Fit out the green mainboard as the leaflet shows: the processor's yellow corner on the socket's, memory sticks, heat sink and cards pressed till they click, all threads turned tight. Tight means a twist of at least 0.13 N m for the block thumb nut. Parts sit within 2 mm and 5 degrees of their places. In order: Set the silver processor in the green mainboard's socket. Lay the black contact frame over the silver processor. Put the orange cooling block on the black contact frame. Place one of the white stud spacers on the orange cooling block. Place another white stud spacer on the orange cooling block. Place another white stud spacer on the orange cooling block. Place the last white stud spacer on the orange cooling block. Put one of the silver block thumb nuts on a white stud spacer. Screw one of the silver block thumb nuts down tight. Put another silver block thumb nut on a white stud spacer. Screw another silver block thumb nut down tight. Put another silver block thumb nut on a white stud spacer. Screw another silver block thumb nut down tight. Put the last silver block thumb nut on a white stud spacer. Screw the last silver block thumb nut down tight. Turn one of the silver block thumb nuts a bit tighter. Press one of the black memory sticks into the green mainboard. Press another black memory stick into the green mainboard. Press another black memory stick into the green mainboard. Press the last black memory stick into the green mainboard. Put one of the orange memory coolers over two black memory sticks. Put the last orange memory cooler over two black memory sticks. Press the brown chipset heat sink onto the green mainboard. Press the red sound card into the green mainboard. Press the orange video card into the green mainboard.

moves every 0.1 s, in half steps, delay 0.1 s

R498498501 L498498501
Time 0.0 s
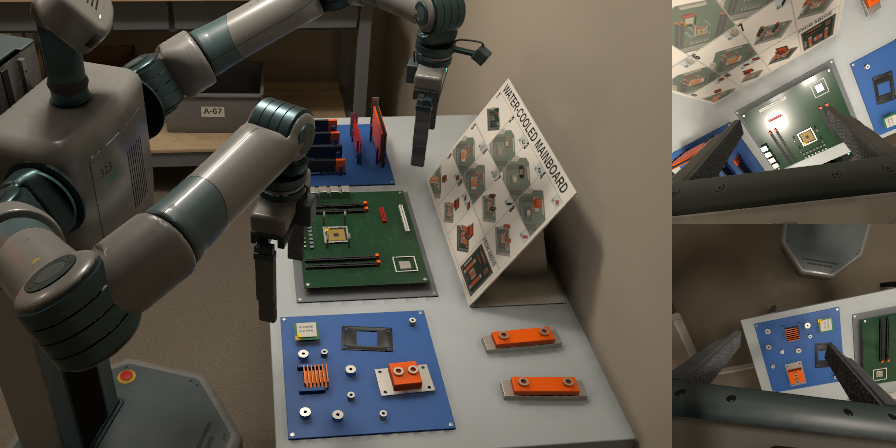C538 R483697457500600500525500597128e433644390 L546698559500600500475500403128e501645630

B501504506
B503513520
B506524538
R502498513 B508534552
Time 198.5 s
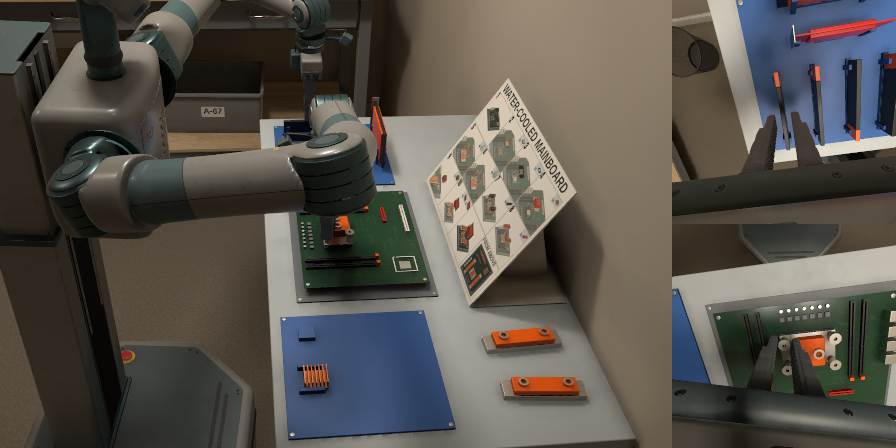C538 R501742545500600500507500600021e500650464 L490742661500600500509500400023e429679721

R497498499500364500500e508526498
R497500499500364500500
R499498498500362500500e507526496
R499500498500362500500
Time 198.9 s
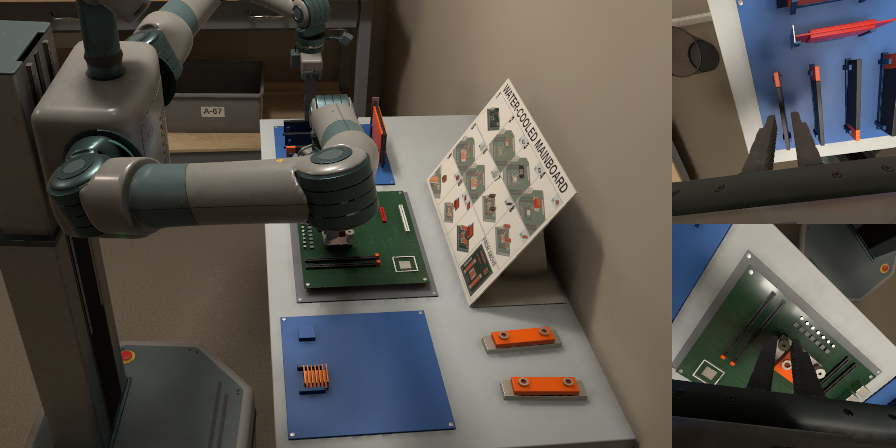C538 R501742545500600500431500573021e501655462 L490741661500600500509500400023e429679721

R499498498500370500500e505522497
R497498499500410500500
R496498497500454500500
hold
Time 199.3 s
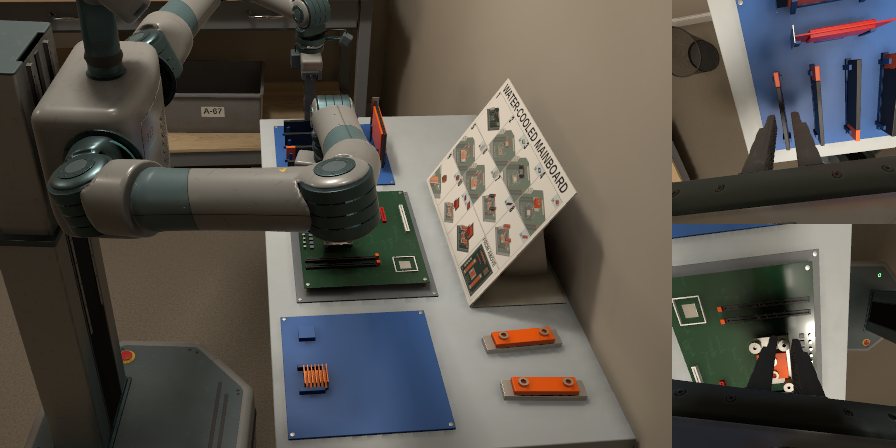C538 R501742545500600500401500512021e502659462 L490742661500600500509500400023e429679721

hold
hold
R499500498500546500491
R499500498500592500500e497484504
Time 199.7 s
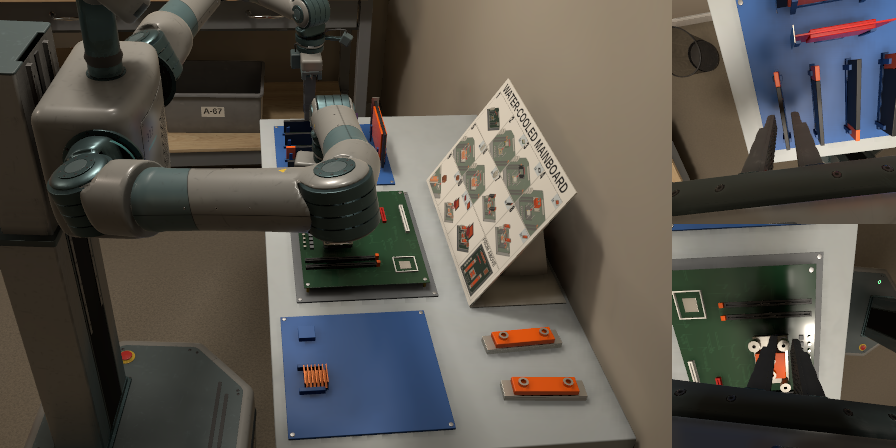C538 R501742545500600500401500511019e502659461 L490741661500600500509500400023e429679721

R497498499500626500500
R497498499500636500500
R499498498500638500493e495476507
R499498498500638500500
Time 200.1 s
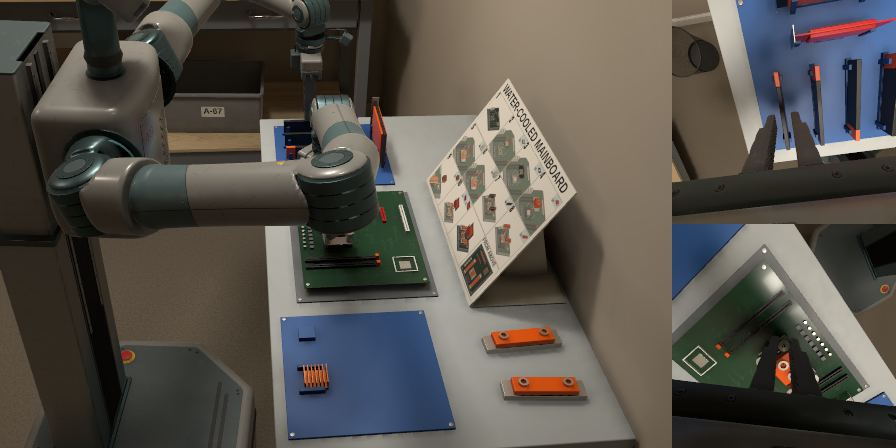C538 R501742545500600500433500574017e502656462 L490741661500600500509500400023e429679721

R499498498499636498500e494470510
R499498498499636498500
R499498498499636498500e493470513
R499498498500636500500
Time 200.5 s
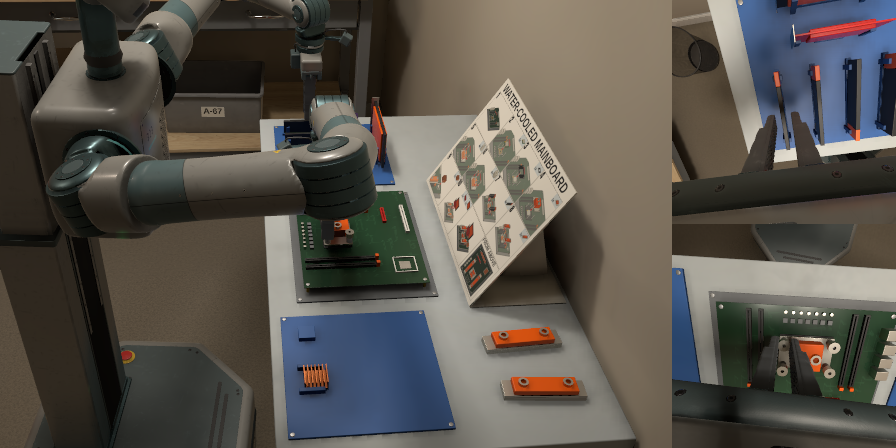C538 R501742545500600500510500600017e500652463 L489741661500600500509500400023e429679721

R499498498500636500500e491468513
R498498496500636500500
R498498496500638500500
R498498496500638500500e490466516
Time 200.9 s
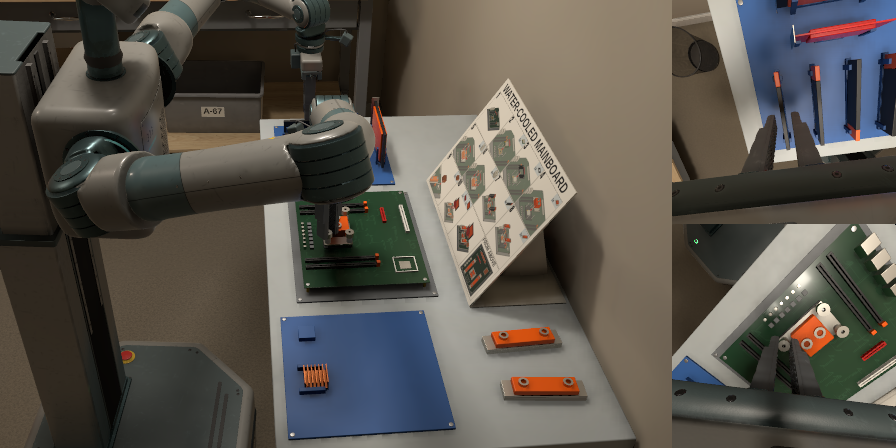C538 R501742545500600500580500560017e499646465 L490741661500600500509500400023e429679721

R498498496500638500500
R498498496498636501500
R498498496498636501500e488464522
R498498496498636501500
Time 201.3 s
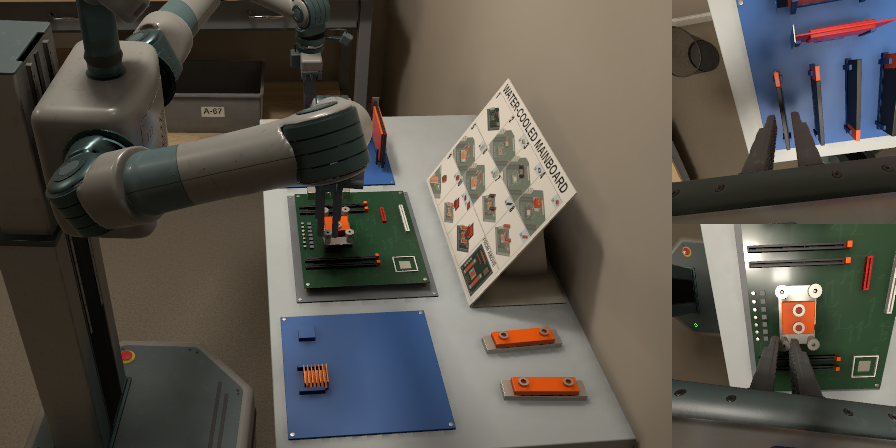C538 R501742545500600500598500481017e497641467 L490741661500600500509500400023e429679721

R498498496500636500500
R498498496500636500500e484460526
R496498497500636500500
R496498497500638500500
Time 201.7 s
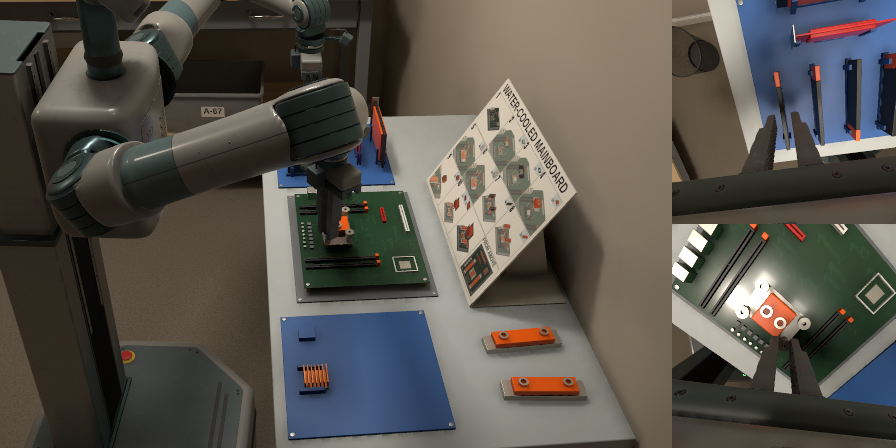C538 R501742545500600500553500415017e495634471 L490741661500600500509500400023e429679721

R496498497498638501500e481456537
R496498497498636501500
R496498497498636501500
R496498497498636501500
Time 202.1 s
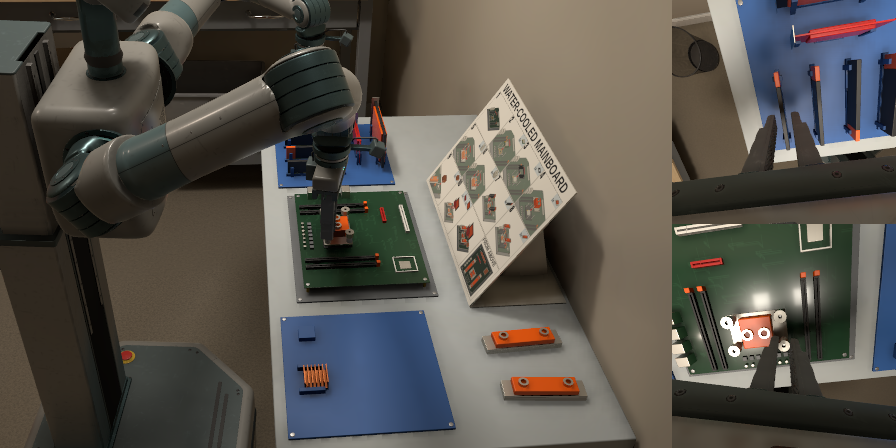C538 R501742545499600501473500404017e491626476 L490741661500600500509500400023e429679721

R496498497498636501500e470450556
R496498497498630501500
R497498499497590499500
R497498499497546499500
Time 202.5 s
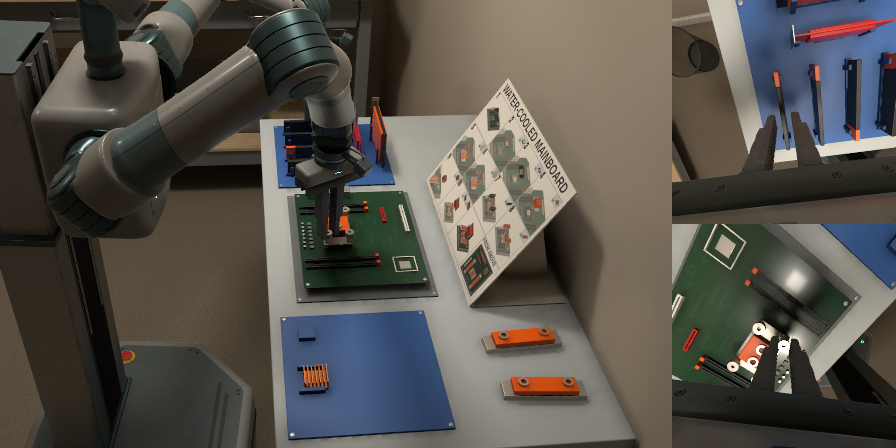C538 R501742545500600501412500453017e485617484 L490742661500600500509500400023e429679721

hold
hold
hold
hold
hold
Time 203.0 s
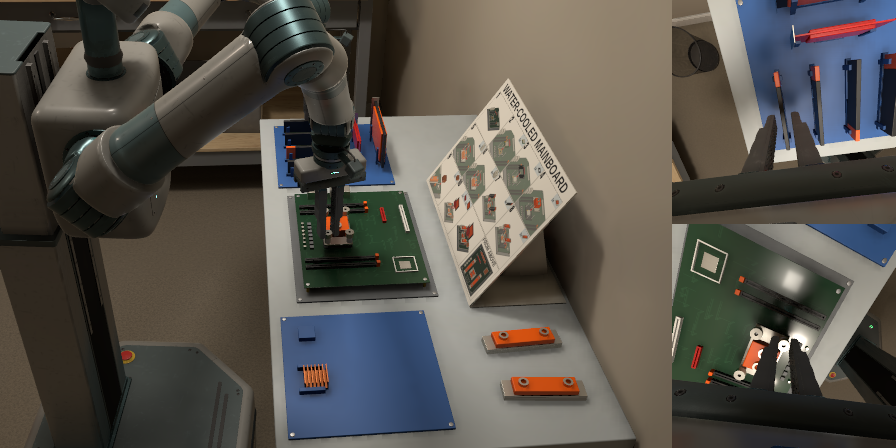C538 R501742545500600500407500464017e483614488 L490741661500600500509500400023e429679721

R497498499501454502510
R497498499501408502504
R498500496501374502500
R499500498502364499500
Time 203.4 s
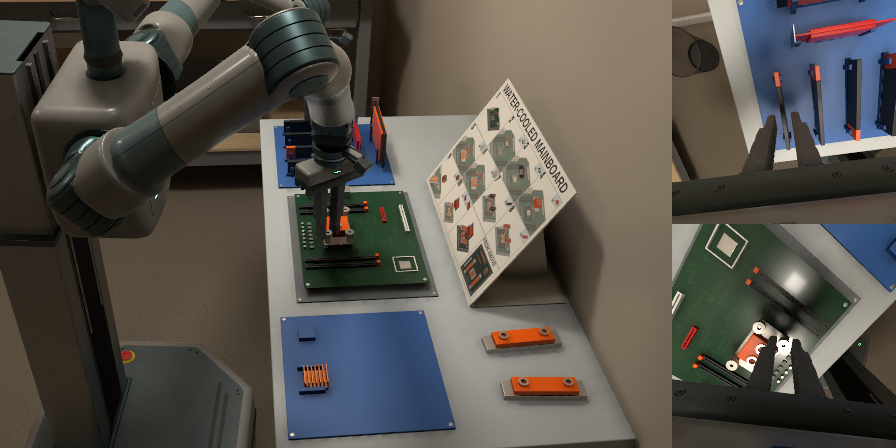C538 R501742545499600500423499436021e486617485 L490741661500600500509500400023e429679721

R499498498502364499500
R499498498502364499500
R497498499500364500500e526550467
R499500498500364500500
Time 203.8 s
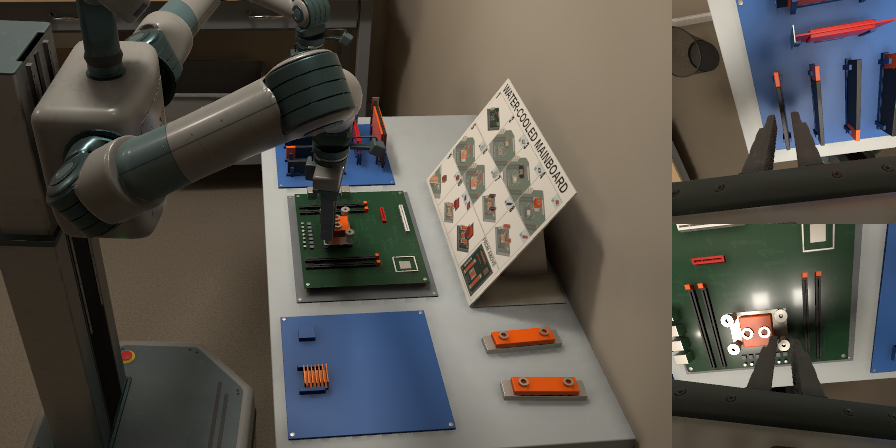C538 R501742545500600500496500400021e491626476 L490741661500600500509500400023e429679721

R497498499500364500500e521544476
R499498498500364500500
R497498499500364500500e517540480
R498500496500364500500
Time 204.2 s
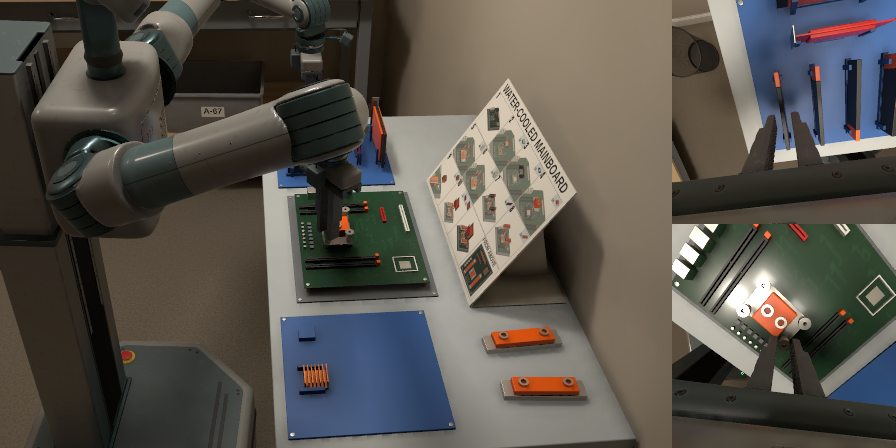C538 R501742545500600499571500429021e495634471 L490741661500600500509500400023e429679721

R496500497500364500500e515540481
R499498498500362500500
R497500499500362500500e513536487
R499500498501364502500
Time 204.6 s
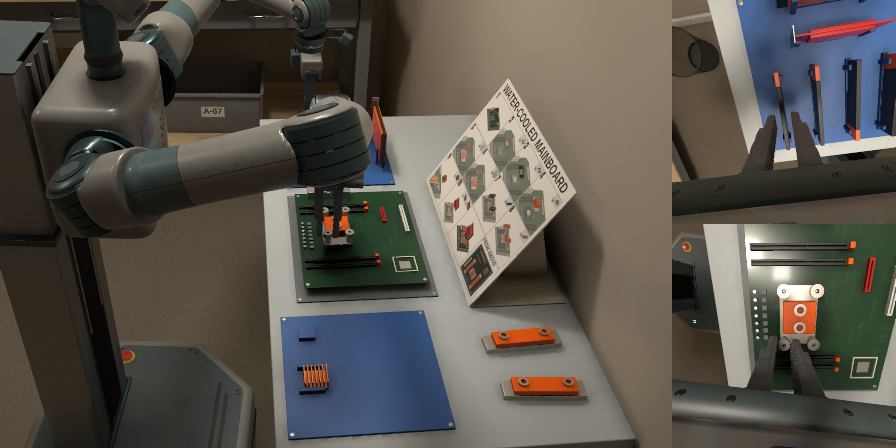C538 R501742545500600499600500505021e497641467 L490741661500600500509500400023e429679721

R497498499501364502500e511532486
R497498499500364500500
R497498499500364500500
R498500496500364500500e509532491
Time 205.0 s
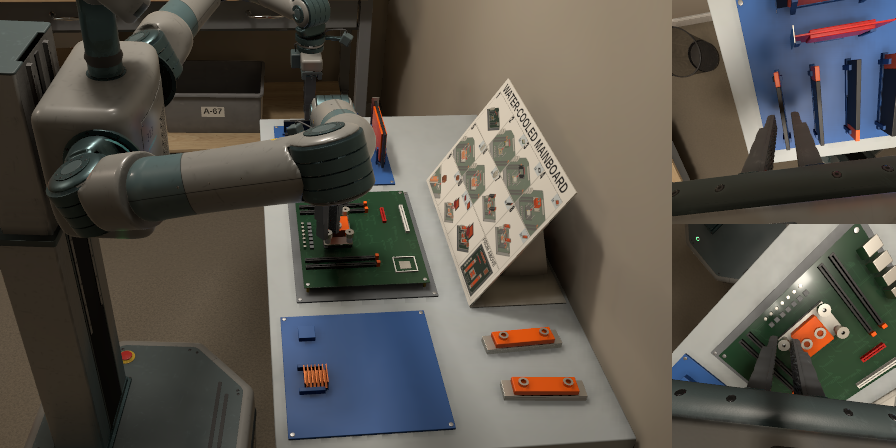C538 R501742545500600500564500577021e499647465 L490741661500600500509500400023e429679721

R499500498500364500500
R499498498500364500500e508526494
R497498499500362500500
R497498499500362500500e507524496
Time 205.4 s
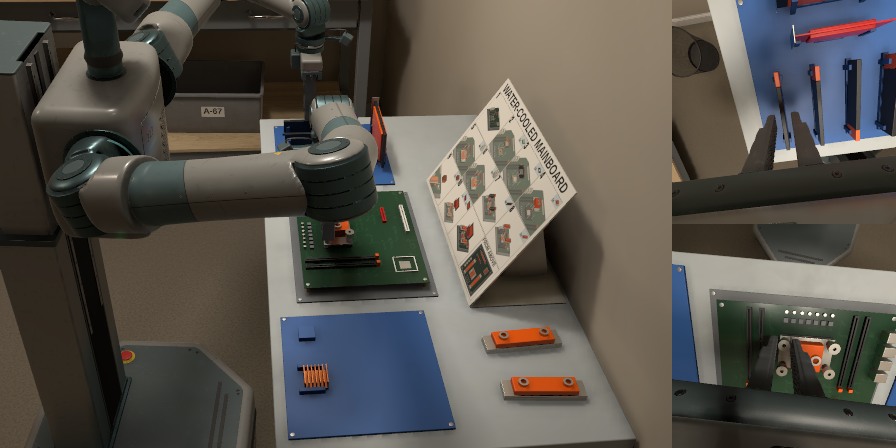C538 R501742545500600500487500599021e501652463 L490741661500600500509500400023e429679721

R497500499500364500500
R499498498500364500500
R498500496500364500500e506528495
R498498496500370500500
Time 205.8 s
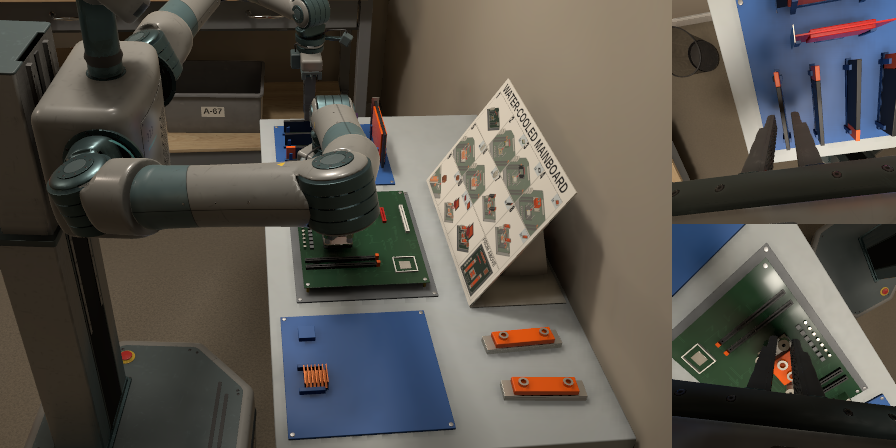C538 R501742545500600500418500557021e502657462 L490742661500600500509500400023e429679721

R496500497500410500500
R497498499500454500500
hold
hold
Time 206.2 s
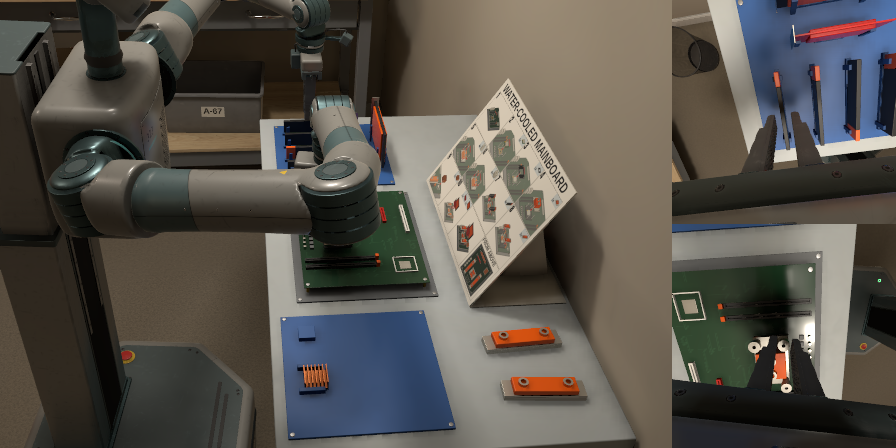C538 R501742545500600500401500510021e503660461 L490741661500600500509500400023e429679721

hold
R499500498502546499488e497490504
R499500498502592499500
R498498496500626500500
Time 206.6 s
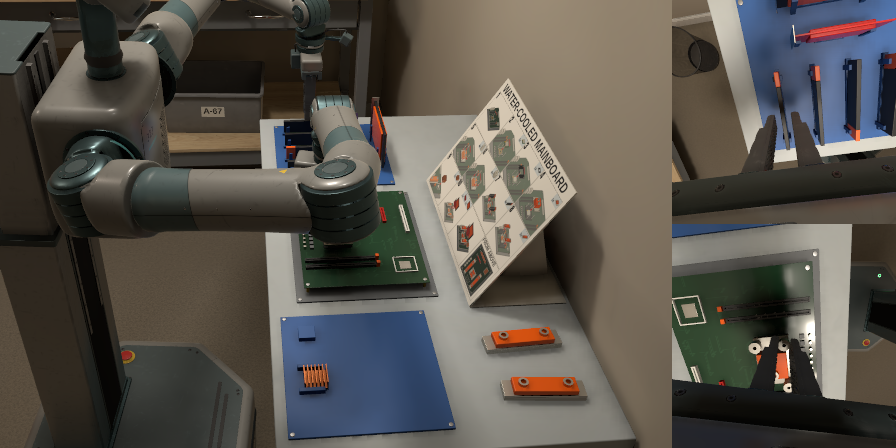C538 R501742545500600500403500523017e502660462 L490741661500600500509500400023e429679721

R498498496500634500500e495476507
R498498496500636500500
R498498496500638500500
R498498496500638500500e494474510
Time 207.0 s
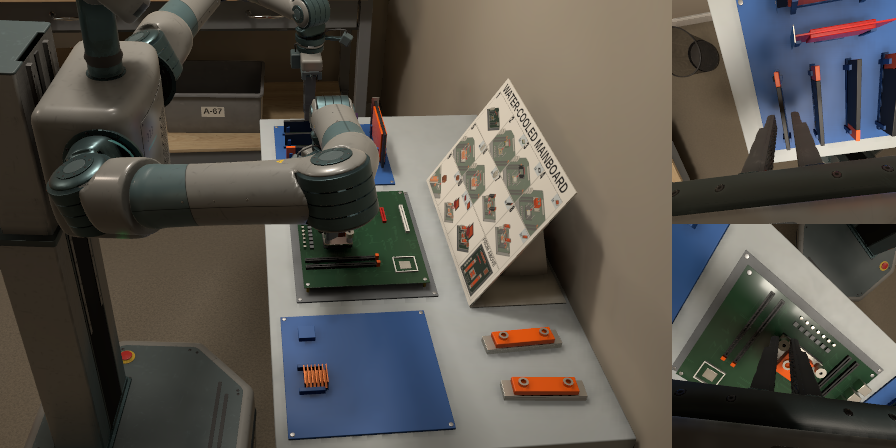C538 R501742545500600500450500586016e501656462 L490742661500600500509500400023e429679721

R496498497500636500500
R496498497500636500500e493470513
R496498497500636500500
R496498497500636500500e493470513
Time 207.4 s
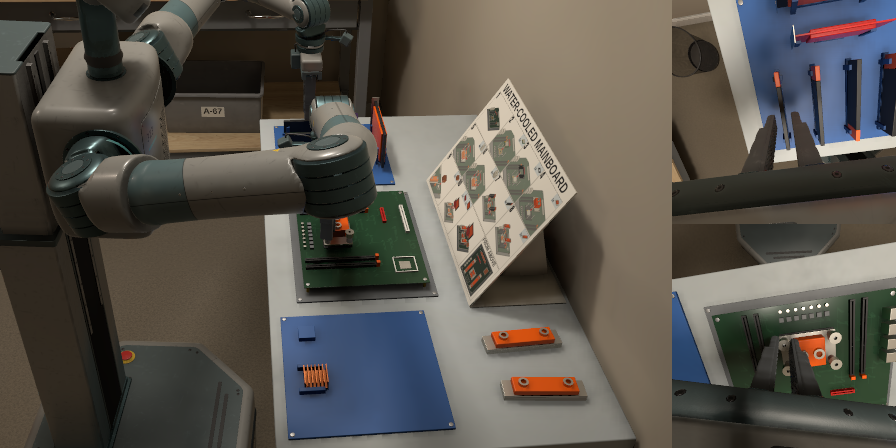C538 R501742545500600500530500595016e500651463 L490741661500600500509500400023e429679721

R496498497500636500500
R498498496500638500500e492468515
R498498496500638500500
R498498496500636500500e489466519
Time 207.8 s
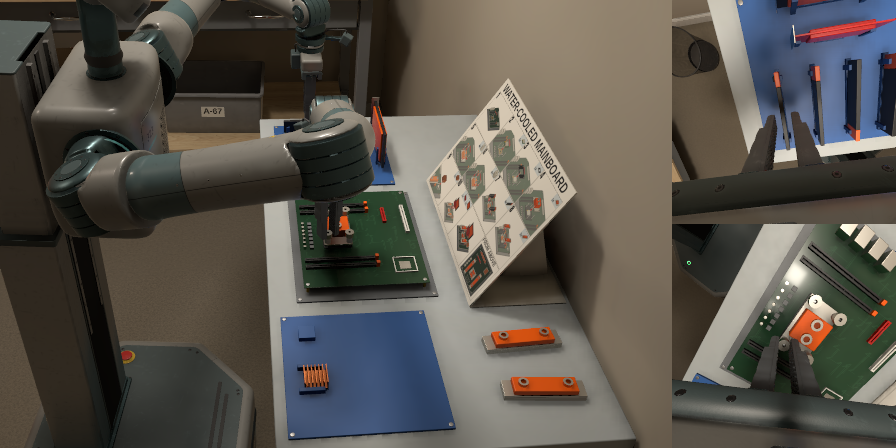C538 R501742545500600500591500542016e499646465 L490741661500600500509500400023e429679721

R498498496500636500500
R497498499500636500500e488464522
R497498499500638500500
R497498499500638500500e488462524
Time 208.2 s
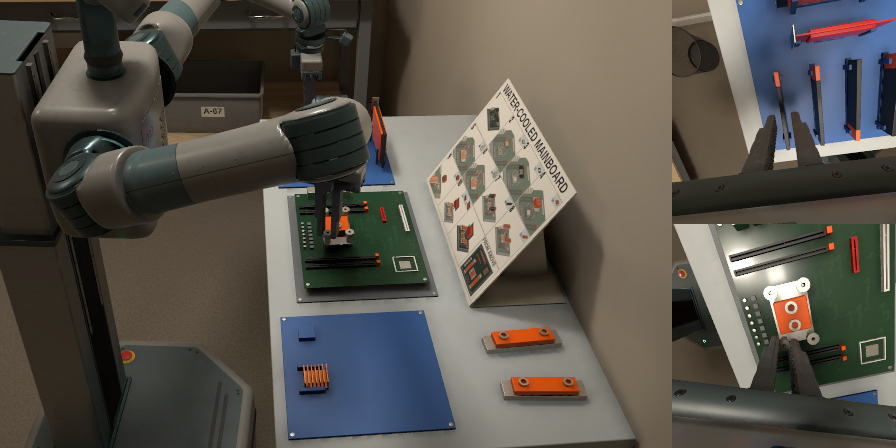C538 R501742545500600500592500462016e497640468 L490741661500600500509500400023e429679721

R498498496500636500500
R498498496500636500500e482458527
R498498496500636500500
R498498496500636500500
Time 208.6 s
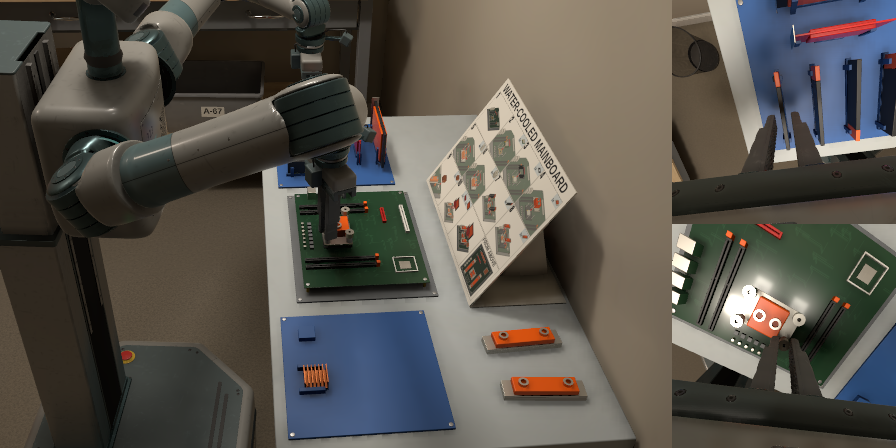C538 R501742545500600500534500406016e494633471 L490742661500600500509500400023e429679721

R499498498500636500500e480456535
R499498498500636500500
R499498498500638500500
R498498496500638500500
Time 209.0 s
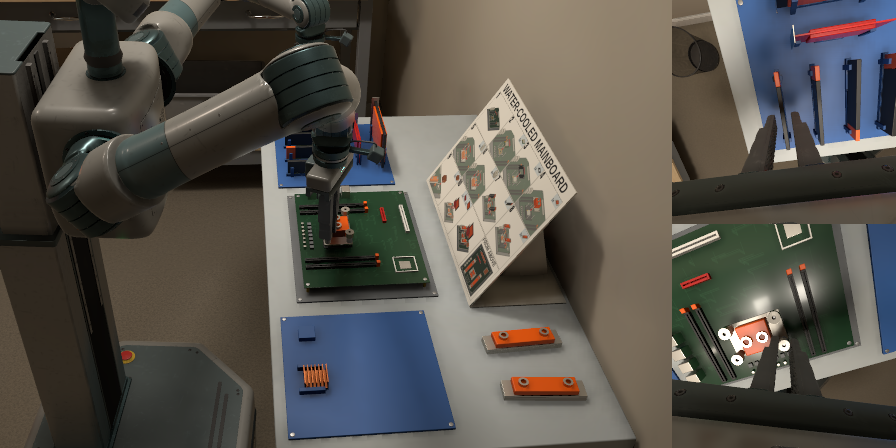C538 R501742545500600500454500411016e490625477 L490741661500600500509500400023e429679721

R498498496500630500500e469450554
R498498496498590501500
R498498496497548499500
hold
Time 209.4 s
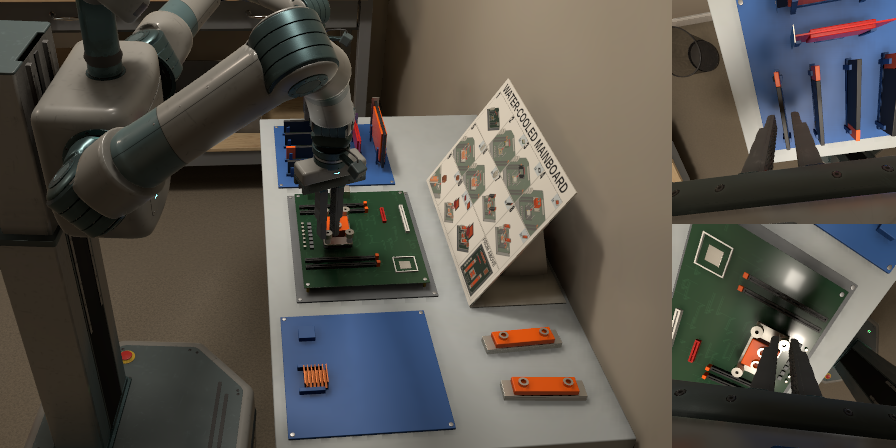C538 R501742545500600501408500460016e485616484 L489742661500600500509500400023e429678721

hold
R498498496500500500500
hold
hold
R498498496500456500510
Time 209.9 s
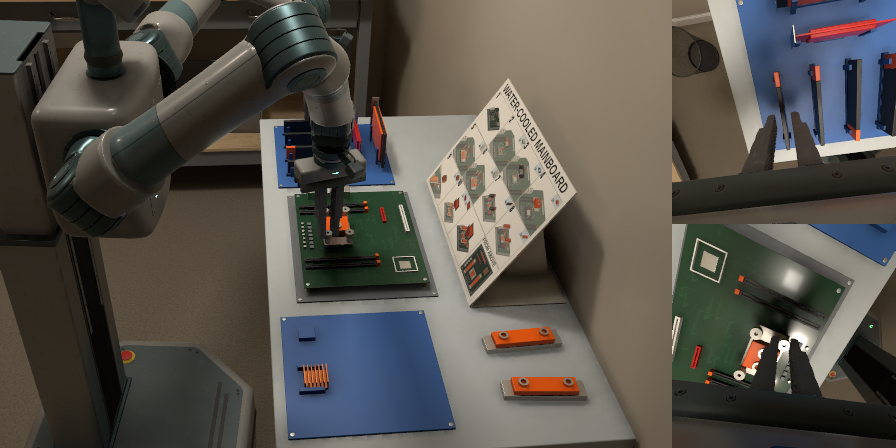C538 R501742545500600500407500464016e485615486 L490741661500600500509500400023e429678721

R498498496500412500504
R497498499500380500500
R497500499500374500500
R497500499500372500500
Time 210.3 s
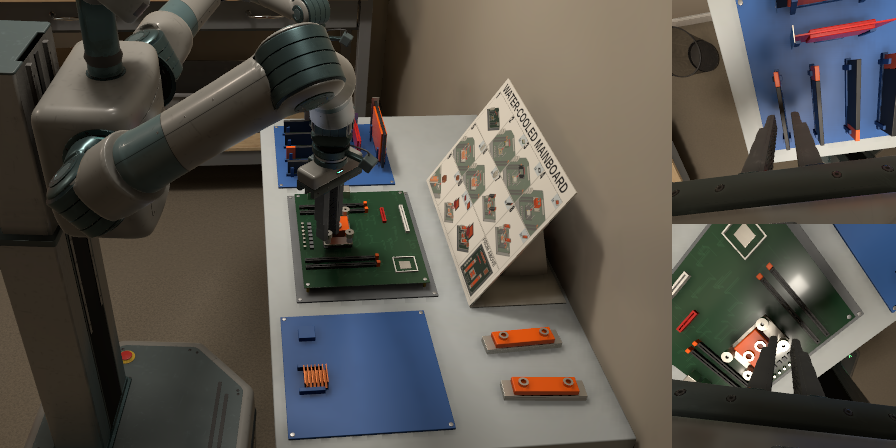C538 R501742545500600500436500423020e488620481 L490741661500600500509500400023e429678721

R497498499500372500500
R499498498500372500500e524548468
R499498498500372500500
R499498498500372500500e519542475
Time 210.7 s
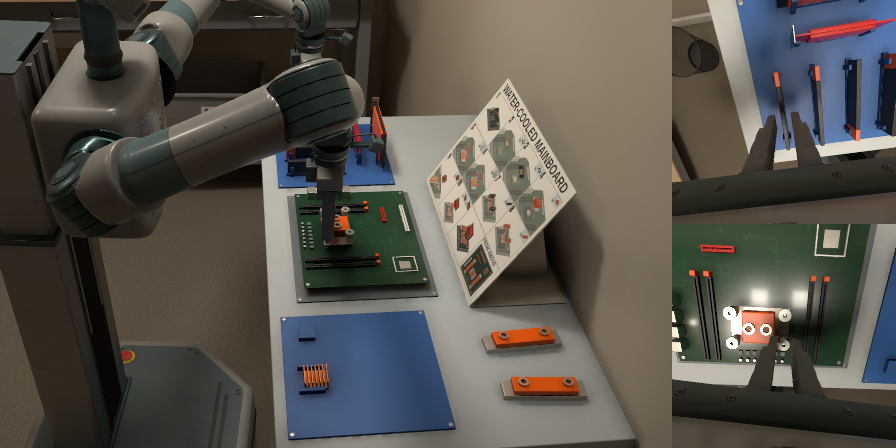C538 R501742545500600499509499400020e492629474 L490742661500600500509500400023e429679721

R499498498502370499500
R497500499501370502500e517540480
R497500499501370502500
R497500499500372500500
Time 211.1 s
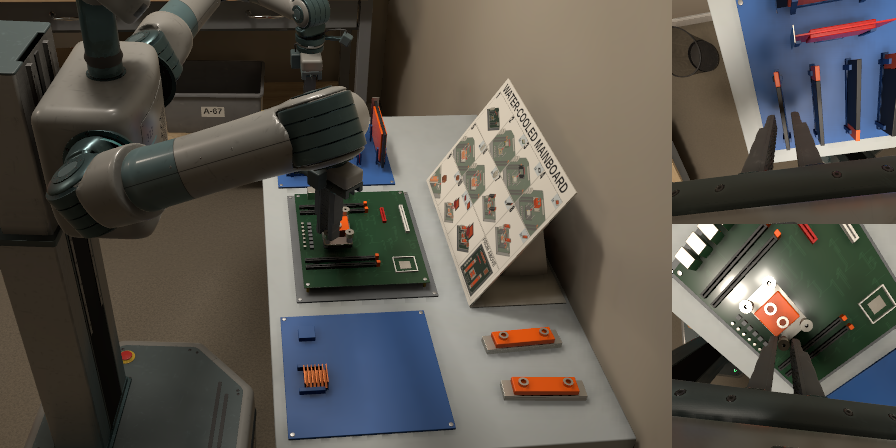C538 R501742545500600500577500436020e495636470 L490741661500600500509500400023e429679721

R499498498500372500500e514536484
R499498498500372500500
R499498498500372500500e512532487
R497500499500372500500
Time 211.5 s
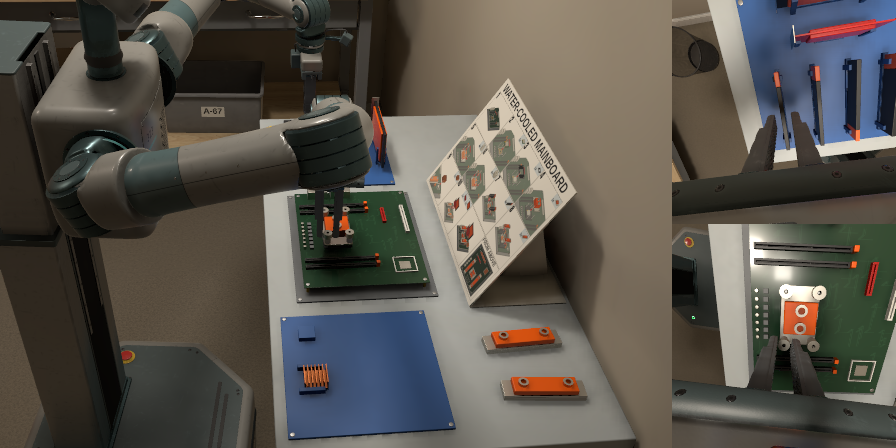C538 R501742545500600499600500509020e498642467 L490741661500600500509500400023e429679721

R496500497500370500500e510530488
R496500497500370500500
R499498498500370500500
R499498498500372500500e509530491
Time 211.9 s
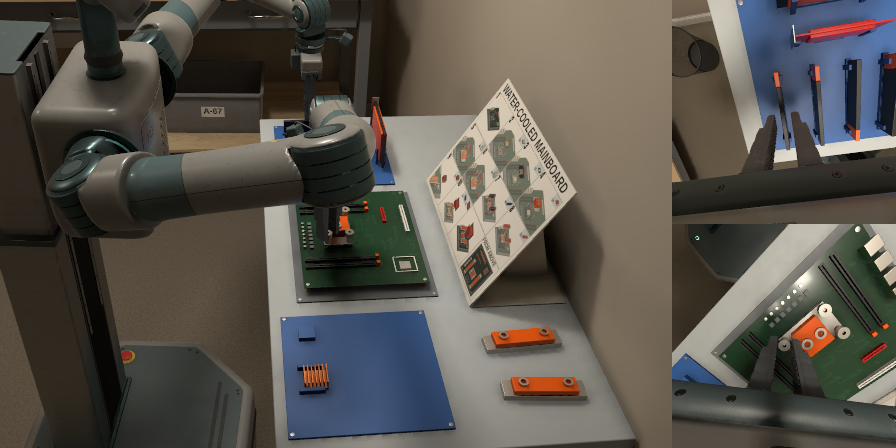C538 R501742545500600500564500577020e499648465 L490741661500600500509500400023e429679721

R499498498500372500500
R497500499500372500500e507524496
R497500499500378500500
R497498499500414500500
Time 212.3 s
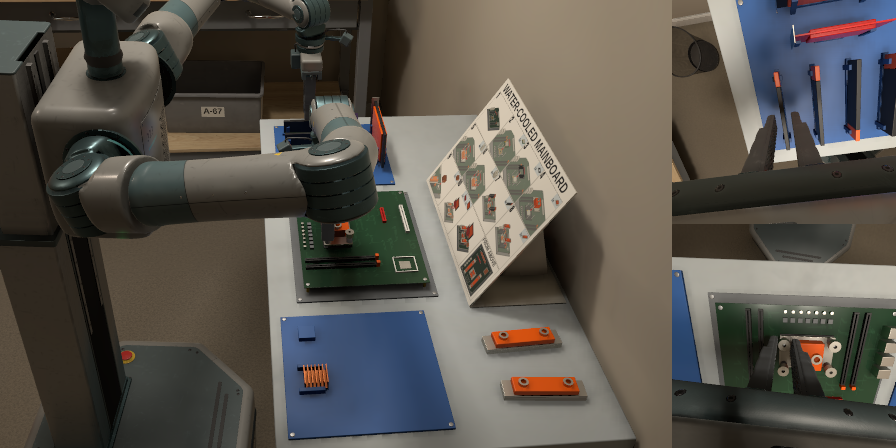C538 R501742545500600500492500600020e501653463 L490741661500600500509500400023e429679721

R497498499500456500500
hold
hold
hold
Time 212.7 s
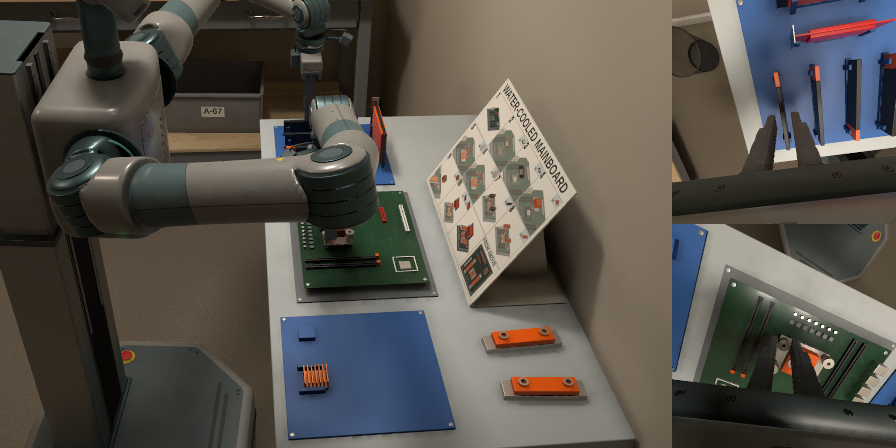C538 R501742545500600500464500593020e501655463 L490741661500600500509500400023e429679721

R498500496500544500489
R498498496500588500500e496482506
R498498496500620500500
R499498498500626500500e493470508
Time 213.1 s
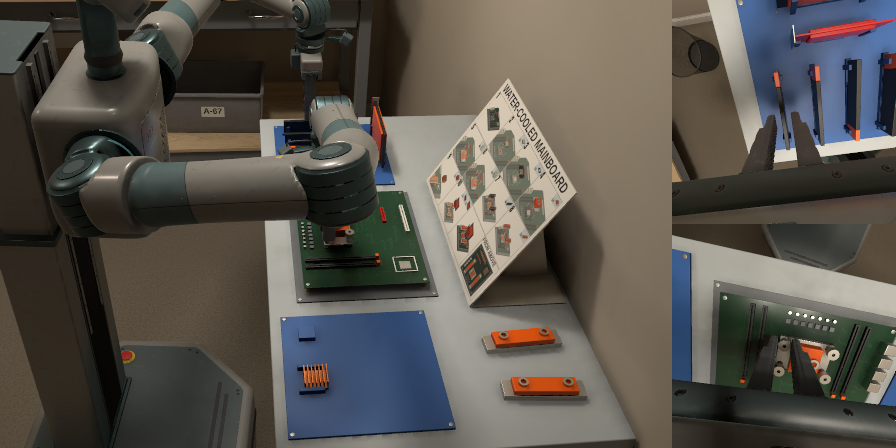C538 R501742545500600500495500600020e501654463 L490741661500600500509500400023e429679721

R497500499500628500500
R499498498500628500500
R498498496500630500500e492474511
R498498496500626500500
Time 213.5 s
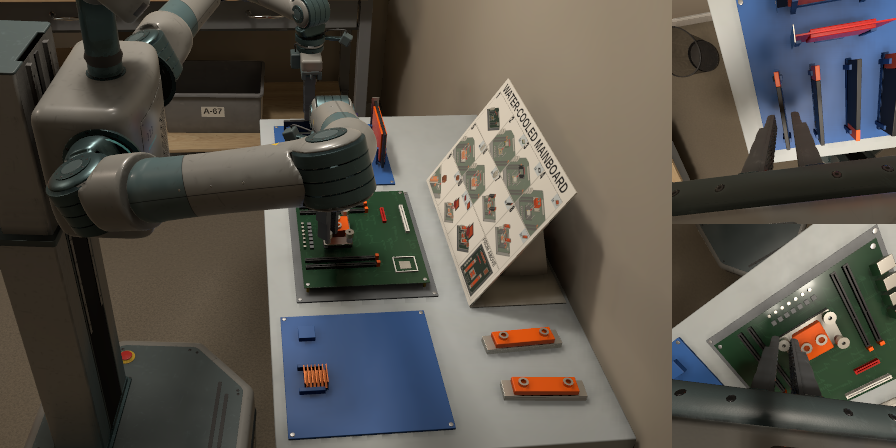C538 R501742545500600500566500575016e500649464 L489742661500600500509500400023e429679721

R498498496500602500500
R498498496500574500500
R499498498500498500500
hold
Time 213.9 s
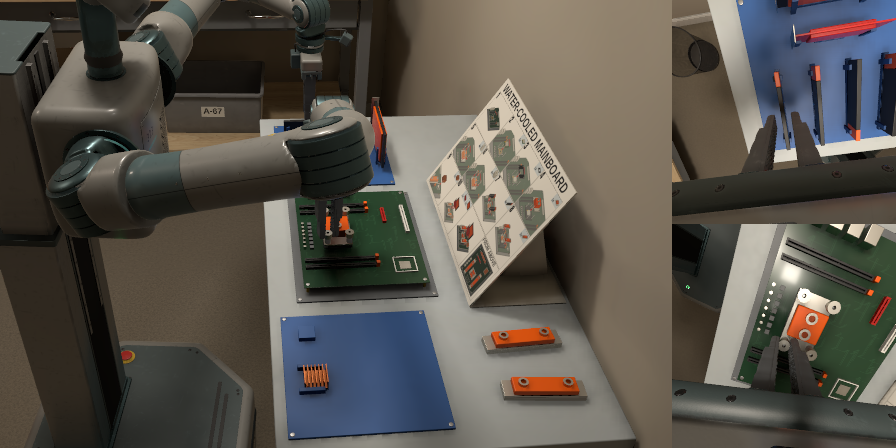C538 R501742545500600500596500528016e499645465 L490741661500600500509500400023e429679721

hold
hold
hold
R499498498500532500500e496488506
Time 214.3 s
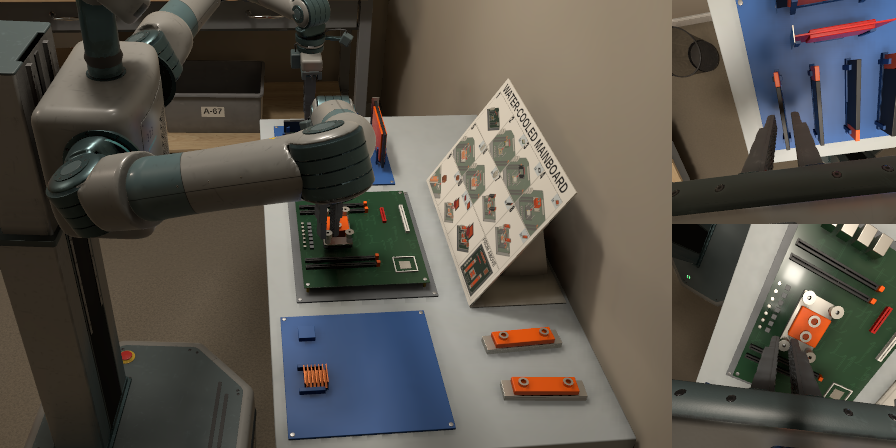C538 R501742545500600500592500540016e499646465 L490741661500600500509500400023e429679721

R499498498500562500500
R497498499500560500500
hold
R497498499501512497500
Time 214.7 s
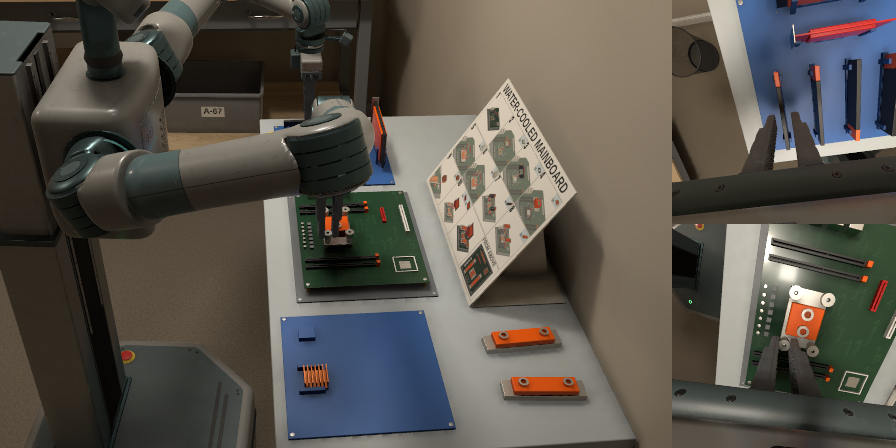C538 R501742545499600500599501514016e498644466 L490741661500600500509500400023e429679721

hold
hold
R499498498500502500500
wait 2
R499498498500536500500
